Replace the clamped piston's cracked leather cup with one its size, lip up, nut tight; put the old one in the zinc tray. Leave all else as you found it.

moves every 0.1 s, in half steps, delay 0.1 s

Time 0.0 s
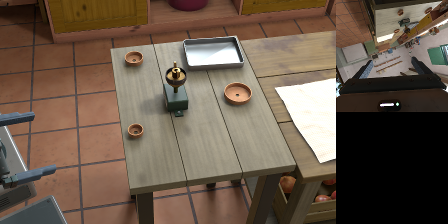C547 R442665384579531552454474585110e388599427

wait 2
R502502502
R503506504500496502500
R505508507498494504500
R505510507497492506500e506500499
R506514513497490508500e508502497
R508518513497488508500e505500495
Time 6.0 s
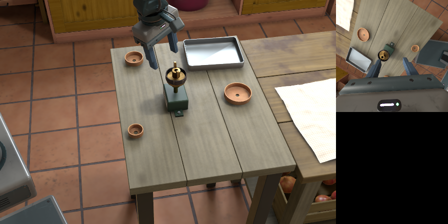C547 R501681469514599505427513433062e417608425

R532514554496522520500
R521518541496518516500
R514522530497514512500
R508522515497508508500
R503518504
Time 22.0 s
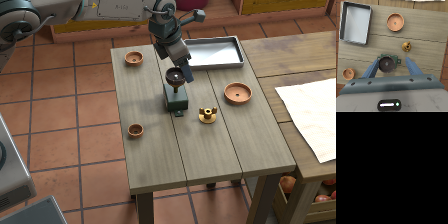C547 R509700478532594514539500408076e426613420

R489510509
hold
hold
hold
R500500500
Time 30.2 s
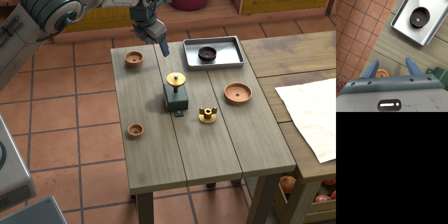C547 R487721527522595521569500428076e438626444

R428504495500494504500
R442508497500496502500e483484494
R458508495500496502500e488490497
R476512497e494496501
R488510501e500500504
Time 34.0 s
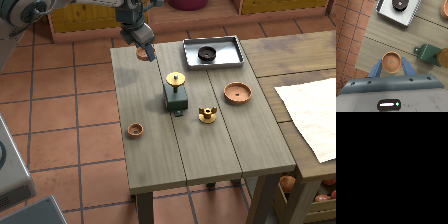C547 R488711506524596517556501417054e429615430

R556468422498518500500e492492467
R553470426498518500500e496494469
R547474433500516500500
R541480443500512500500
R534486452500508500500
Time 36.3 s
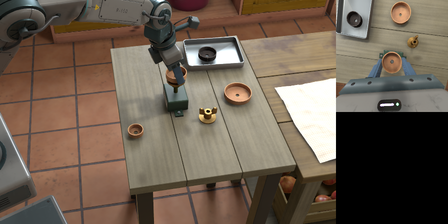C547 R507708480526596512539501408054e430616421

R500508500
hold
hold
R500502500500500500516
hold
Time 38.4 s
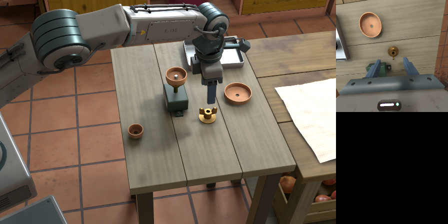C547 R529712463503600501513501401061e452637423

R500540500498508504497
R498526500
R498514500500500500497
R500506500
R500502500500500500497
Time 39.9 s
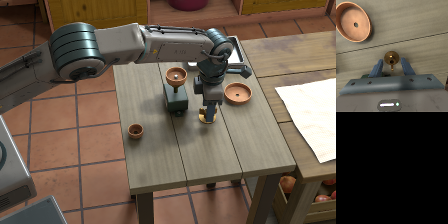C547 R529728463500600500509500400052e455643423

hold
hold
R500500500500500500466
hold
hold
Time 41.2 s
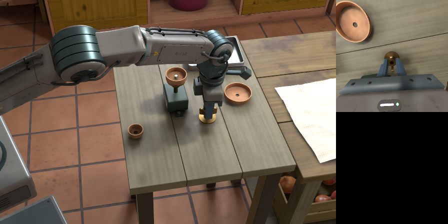C547 R529728463500600500509500400022e455643423

R500460498500482500500
R500454498500474500500
R500446500500466500500
R498440504500462500500
R491440507500462500500
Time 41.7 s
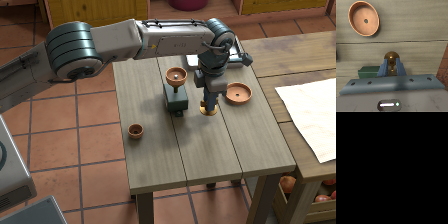C547 R529717463500600500531500405022e453639422

R485444510500462502500
R478448515500460502500
R471454523500460500500
R464462528500462500500e481476492
R458470531500462500500
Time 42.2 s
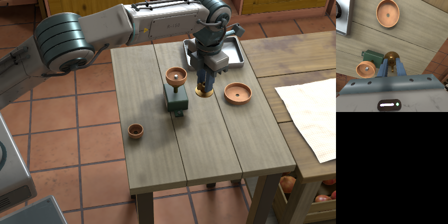C547 R524703467500600500563500423022e449633421

R456478531500460500500
R454484533500462500500
R458488531500466500500
R464492528500470502500
R469494524500476502500
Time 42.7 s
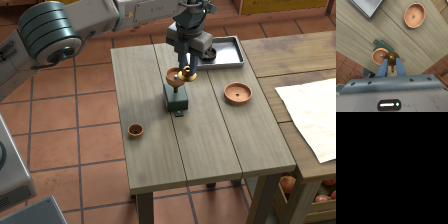C547 R512698476501600499586499449022e444627421

R471496521502484500500
R480504514502492500500
R489510507
hold
R498502502
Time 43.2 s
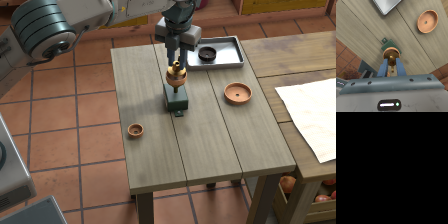C547 R507699479500600500591500458022e442626421

hold
hold
hold
R500508500
R500516500
R498518500
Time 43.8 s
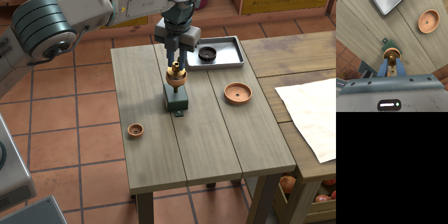C547 R507700480500600500591500458022e442626421

R498514500
R500510500500508500500
R500506500500520500500
R500504500498542500500
R500502500498564500500e495494511
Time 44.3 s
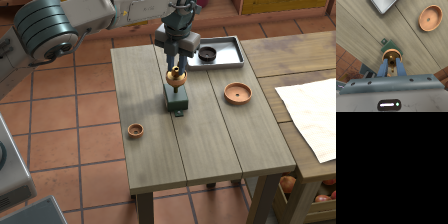C547 R507703479500600500586500448022e442626422

R500502500498586498500
R500502500498602498500
R500502500498608500500
R500502500498606500500e487490523
R500502500498596500500
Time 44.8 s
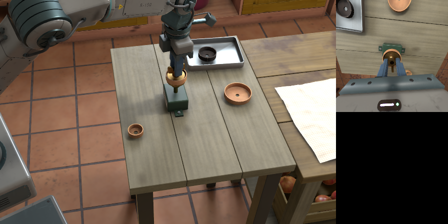C547 R506703480500600500517500401022e439623428

R500500500498582500500
R500496500498562500500
R500492500498542500500
R500492500498520500500
R500492500500506498500
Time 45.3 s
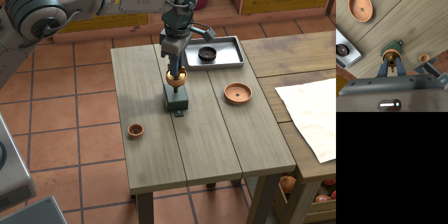C547 R506703480499600500458500409022e437622431

hold
hold
hold
R498498500500500500500
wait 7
R500500500500500500536
hold
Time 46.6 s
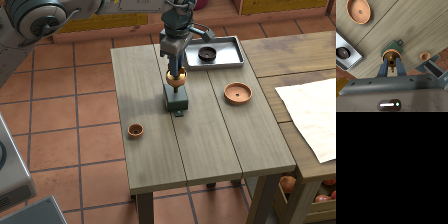C547 R506703480500600500457500410027e437621431

hold
hold
R501496494
R511486473500498500500
R518478450500496500500
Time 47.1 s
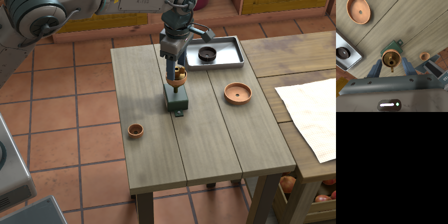C547 R507702478500600500458500409058e437621430

R506484436500496500500
R485494438500496500500
R457500458
R441500489500496500500
R444500527
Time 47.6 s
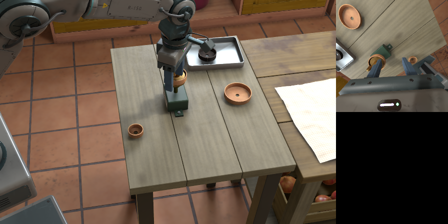C547 R502700466500600500461500408058e429615424

R465500554500496502500
R504500563500496502500
R538500553500496500500e546534522
R560502523500496500500
R562502487500496500500
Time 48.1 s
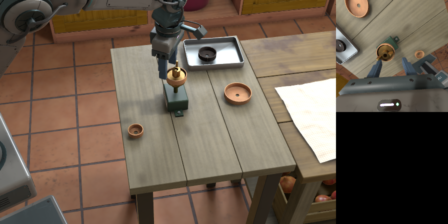C547 R504700478500600500464500407058e434619429

R544502455500496500500
R516500435500496500500
R477500439
R451500460500496498500
R438500498
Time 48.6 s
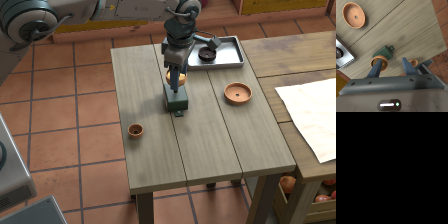C547 R505701465500600500468500405058e432617424

R446498532500496500500
R475500557500496502500
R508500563500496502500
R543502546500496500500e548536520
R560502519500496500500
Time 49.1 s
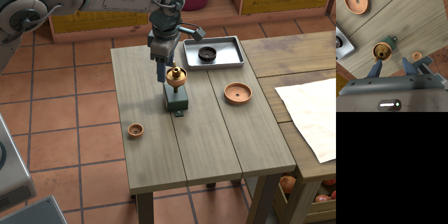C547 R502701477500600500471500404058e433618428

R561502479500496500500
R544502451500496500500
R506500436
R473500440500498498500
R445498469500496500500
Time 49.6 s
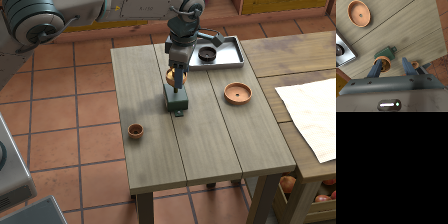C547 R508701466500600500474500403058e435619424

R437498502500496500500
R455500537500496500500
R474498551500496500500
R478490532e493494507
R474482511
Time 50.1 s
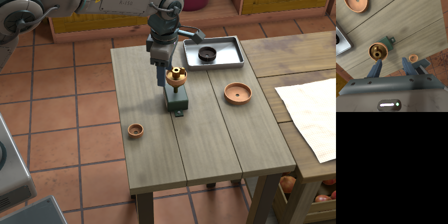C547 R497700473500600500477500403058e428614425

R502488532
R537504561
R557522543
R552526504
R531522490500500500500
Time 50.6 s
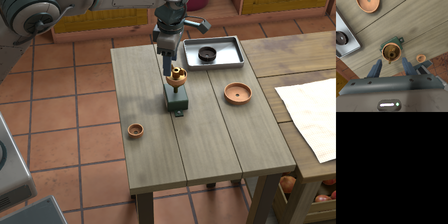C547 R505702480500600500477500403058e436621430

R513520496
hold
hold
hold
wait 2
R500500500500500500460
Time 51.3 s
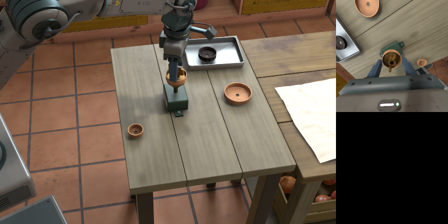C547 R506704480500600500477500403058e438622430

R500500500500500500460
R500500500500500500462
hold
R500500500500506500500
R500500500500528500500
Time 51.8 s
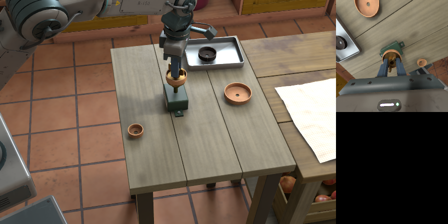C547 R506704480500600500476500403021e438622430

R500500500500552500494
R500500500498572500500e495496511
R500500498498584500500
R500500498498588500500
R500500498498590500500
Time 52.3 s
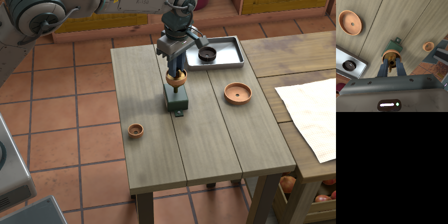C547 R507705480500600500421500438021e436621434

R500500498498590500500
R500500498498590500500
R500500498498590500500
R500500498498590500500e492498515
R500500498498590500500
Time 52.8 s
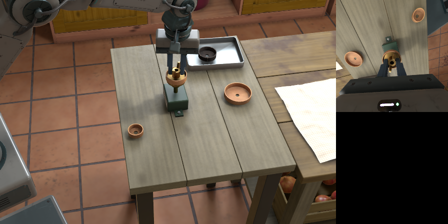C547 R507705480500600501401500517021e433620439

R500500498498586500500
R500500498498572500500
R500500498498556500500
R500500498498540500500
R500500498498526500500
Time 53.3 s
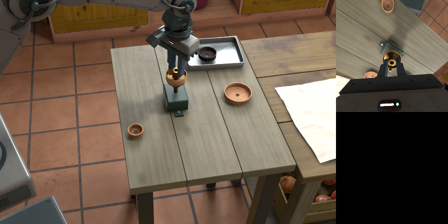C547 R507705480500600500429499570021e431619443

hold
R500500498500504498500
hold
hold
R500500498498498500500
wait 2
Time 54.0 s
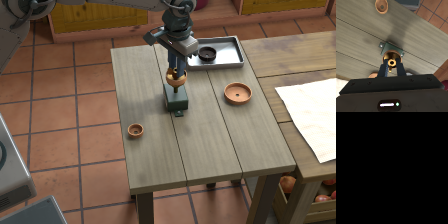C547 R507705480500600501433500575021e431619444

R500500498498498500536
hold
hold
hold
R500500502500494500500
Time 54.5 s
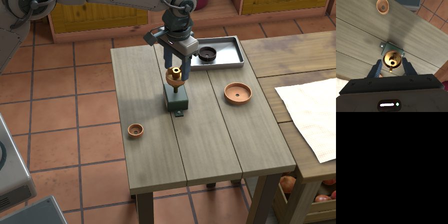C547 R507705479500600500433500574057e431619444

R500500502500476500500
R500500500500452500500e506500483
R498500500502422500500
R500500498502402502500
R500500500500394502500
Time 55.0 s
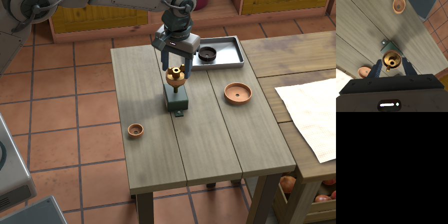C547 R507705479500600500404500529057e433619440

R500500500500394500500
R500498500502392500500
R500500500502392502500e514508471
R500502500500392502500
R500500500500394500500
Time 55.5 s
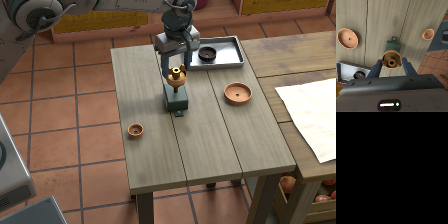C547 R507705479500600500424500435057e436621434

R500498500502394500500
R500500500502392500500e516510472
R500502500500392502500
R500500500500392502500
R500500500500392500500
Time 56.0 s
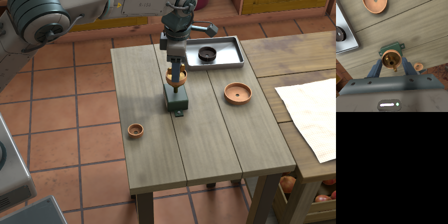C547 R507705480500600500513500401057e439623428

R500500498502398500500e513512473
R500500500502418500500
R500500500500442500500
R498500502500468500500
hold
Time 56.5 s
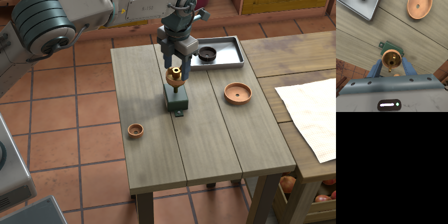C547 R506705480500600500571500430057e442626423

hold
hold
hold
R500500500500500500460
hold
hold
